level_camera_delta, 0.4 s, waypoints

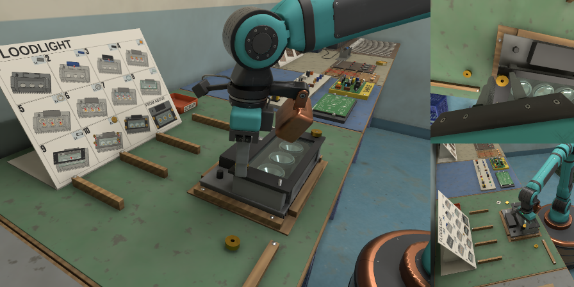R 60 293 477, 0 100 0, 14 0 99, 32. Camera 388, 2 47 88, 100 -4 0

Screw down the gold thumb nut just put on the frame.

R501500500500530500468
